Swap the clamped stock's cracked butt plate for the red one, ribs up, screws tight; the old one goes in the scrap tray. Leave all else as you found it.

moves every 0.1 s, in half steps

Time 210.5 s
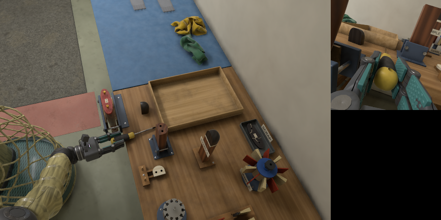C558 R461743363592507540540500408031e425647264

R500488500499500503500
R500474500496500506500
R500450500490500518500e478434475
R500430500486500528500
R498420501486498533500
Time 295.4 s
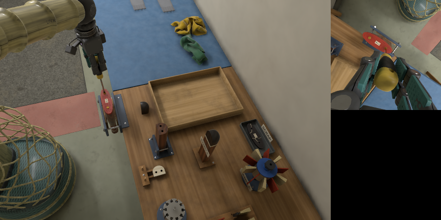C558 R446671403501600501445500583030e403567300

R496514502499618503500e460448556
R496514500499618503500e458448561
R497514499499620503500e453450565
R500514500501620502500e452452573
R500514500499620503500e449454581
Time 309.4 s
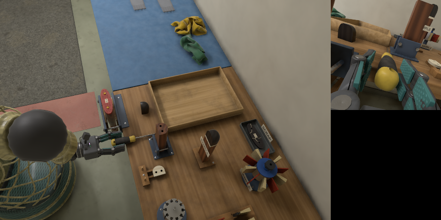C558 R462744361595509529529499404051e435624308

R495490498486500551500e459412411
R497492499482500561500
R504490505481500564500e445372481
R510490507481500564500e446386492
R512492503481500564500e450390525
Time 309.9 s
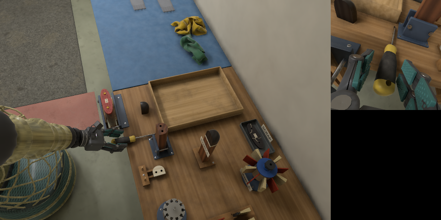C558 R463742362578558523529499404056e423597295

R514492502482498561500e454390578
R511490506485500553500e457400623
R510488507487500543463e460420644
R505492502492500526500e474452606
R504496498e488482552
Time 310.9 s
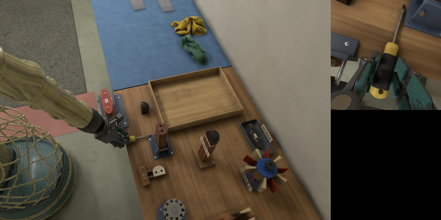C558 R466739363541591513529500404032e412575323

hold
R502502499
hold
hold
R502494499
R502480499498500501500
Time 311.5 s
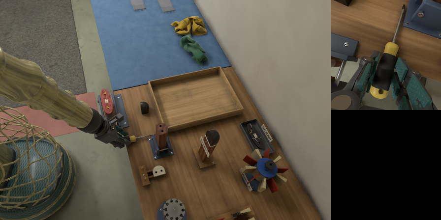C558 R466739362541590513529500404032e412574323

R500446500498496501500
R500412500498492501500
R505392498497486503500
R513390494494478505500
R525394488494472507500
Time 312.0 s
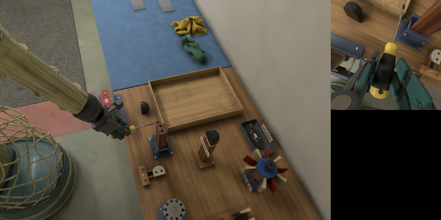C558 R468713361536592515543498410032e394556334

R537398481494468507500
R550408470494466507500
R561420465496464506500e486488484
R573438462495462504500e511504457
R579456457497462503500e530516449
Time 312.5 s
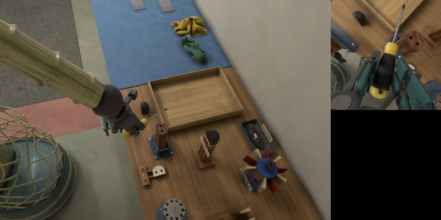C558 R484692353524595521571498429032e386550335

R580472454500464504500e544530442
R581482456499462503500
R581492456501462502500
R581496456503464501500
R581498456503464501500
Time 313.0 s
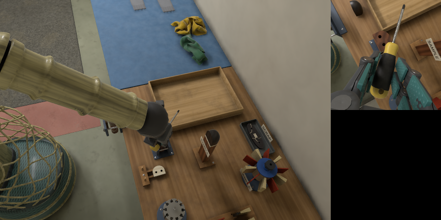C558 R506688340512595528591501459032e400561319

R581500456503462501500
R583504455504462500500
R585510455506464499500
R586522456506464499500
R582538458506462499500
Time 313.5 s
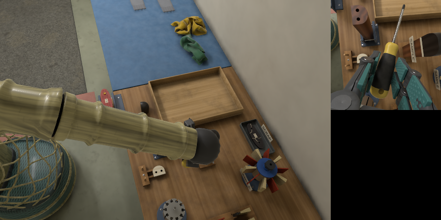C558 R529692328499594534600504494032e418585306

R573560462508464498500
R562580467509468496500
R546594477509470496500
R531600486507472497500
R515596495505480498500
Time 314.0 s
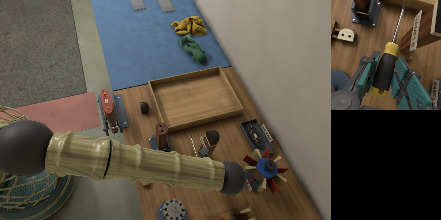C558 R542716320489591539597502524032e433622302

R504584500505486498500
R501562502504492498500
R501542502
R499522503
hold
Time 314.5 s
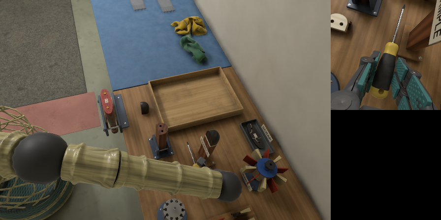C558 R543729320488591540596501528032e436636302

hold
R500496500
hold
R500502500
R498508501
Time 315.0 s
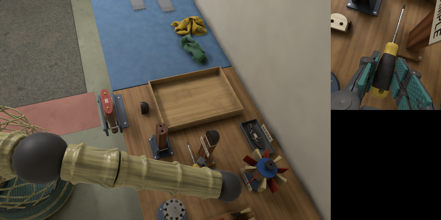C558 R543729320488591540596500528032e436636302

R499518503
R499528503
R498532501
R498530501
R498526501
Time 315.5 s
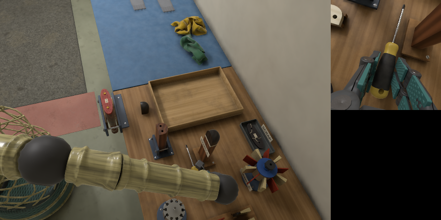C558 R542737320488591540596501528032e437641302

R499520503
R501512502
hold
hold
hold
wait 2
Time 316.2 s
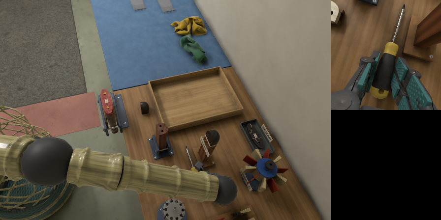C558 R542739320488591540596500528032e437643302

R498498501
hold
hold
R498500501502500499517
hold
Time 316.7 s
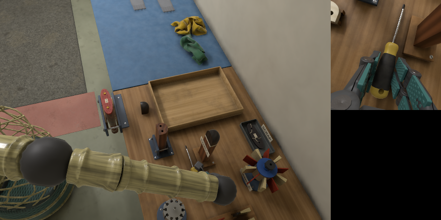C558 R542739320488591541596500528036e437643302

R500498500500500500500
hold
R499496503
R498474501
R500446500499500498500
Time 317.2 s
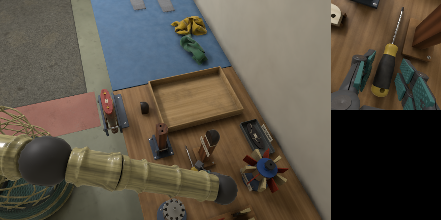C558 R542736320488591541596500528049e437641302

R500414500498500495500
R498396501496502491500
R497386499490504483500e469372485
R498388496487504475500e456360489
R497390499486504469500e449360499
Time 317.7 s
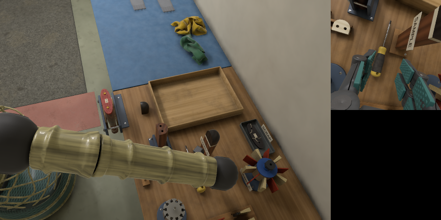C558 R542708320504594534596486526049e430611299

R498398501483506468500e441368510
R496402500482506466500
R496404500484506465500
R493406499485506467500
R490410498483506468500
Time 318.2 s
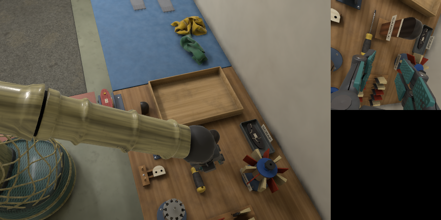C558 R541681320536591519588460525049e413579303

R482410499482506466500
R472420502484506465500
R454470501485506467500
R443528500486506469500
R458566499488506473500
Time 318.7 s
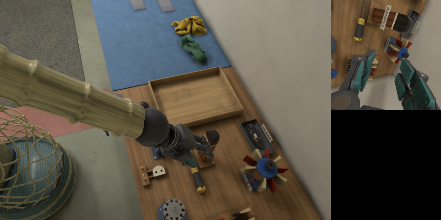C558 R530674320563577504574438527049e397558314

R480576500490504478500
R494564501493502485500
R499544498496502491500
R499522498
hold
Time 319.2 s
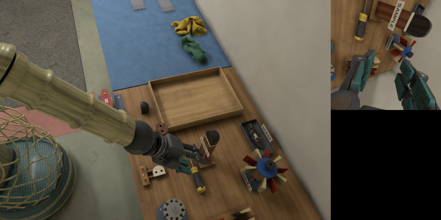C558 R529686319571570499568432529049e401562321

hold
hold
hold
hold
hold
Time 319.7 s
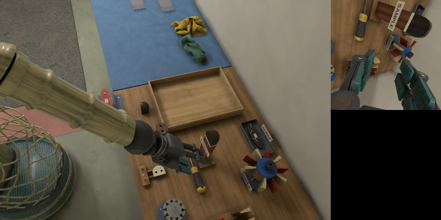C558 R529686319571570499568432529049e401562321

hold
hold
hold
hold
hold
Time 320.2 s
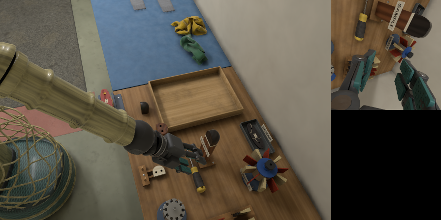C558 R529686319571570499568432529049e401562321

done
